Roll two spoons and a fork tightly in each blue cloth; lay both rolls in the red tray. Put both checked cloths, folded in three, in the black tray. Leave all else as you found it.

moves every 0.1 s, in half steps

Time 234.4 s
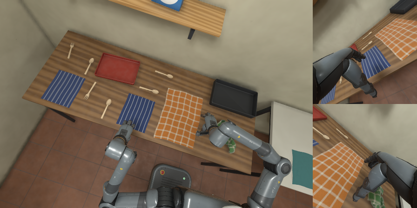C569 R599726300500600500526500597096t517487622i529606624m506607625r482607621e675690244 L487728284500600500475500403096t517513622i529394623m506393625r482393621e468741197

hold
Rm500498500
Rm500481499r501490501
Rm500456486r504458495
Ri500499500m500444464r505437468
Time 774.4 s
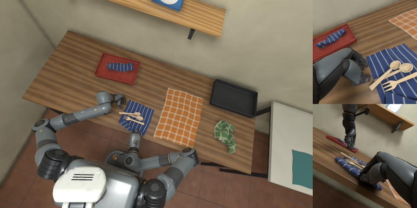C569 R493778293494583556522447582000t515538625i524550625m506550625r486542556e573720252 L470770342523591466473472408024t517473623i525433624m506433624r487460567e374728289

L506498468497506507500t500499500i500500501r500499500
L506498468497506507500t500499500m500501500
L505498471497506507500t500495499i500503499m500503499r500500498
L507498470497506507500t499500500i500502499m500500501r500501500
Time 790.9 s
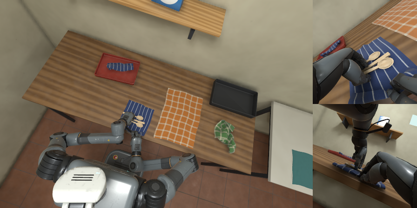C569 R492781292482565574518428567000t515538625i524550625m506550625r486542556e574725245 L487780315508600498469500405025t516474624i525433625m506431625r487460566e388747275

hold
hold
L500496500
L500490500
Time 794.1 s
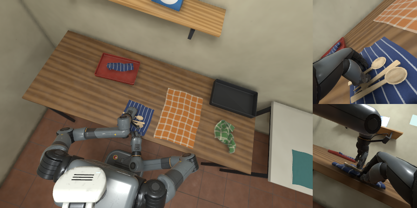C569 R492781292482565574518429567000t515538625i524550625m506550625r486542556e574725245 L491783326500600500471500404024t516473624i525433625m506433625r487460566e396746281

hold
Lt500497500i500504500m500503500
Lt500495500i499507500m500505500
Lt500495500m500505500
Lt500495500i499507500m500506500
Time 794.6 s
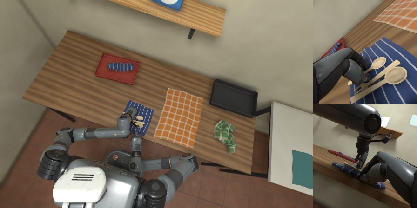C569 R492781292482565574518429567000t515538625i524550625m506550625r486542556e574725245 L491783326500600500471500404017t517470624i525437625m506436625r487460566e396746281

Lt500495500i499507500m500506500
Lt500495500i499507499m500506500
Lt500497500i499508499m500506500
Lt501496499i500505499m500502499
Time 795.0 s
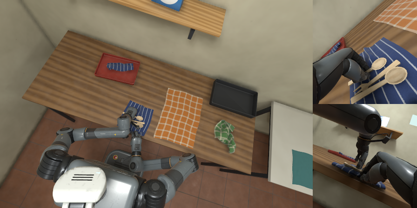C569 R492781292482565574518429567000t515538625i524550625m506550625r486542556e574725245 L491783326500600500471500404007t516467624i524444626m506443626r487460566e396746281

Lt501491498i499507498m500504498r500500498
Lt501489497i499507498m500505498r500500497
Lm500505498
Lr500500497
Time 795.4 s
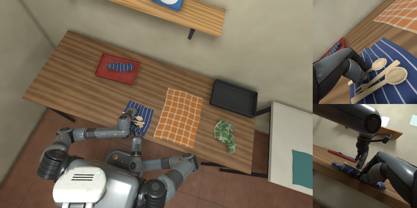C569 R492781292482565574518429567000t515538625i524550625m506550625r486542556e574725245 L491783326500600500471500404006t516466624i524445626m506444625r487460564e396746281

Lr500500497
hold
Lr500500497
hold
hold
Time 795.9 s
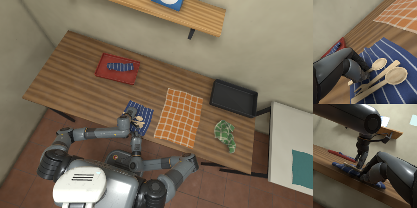C569 R492781292482565574518429567000t515538625i524550625m506550625r486542556e574725245 L491783326500600500471500404006t516466624i524445626m506444625r487460559e396746281

Lr500499499
hold
hold
hold
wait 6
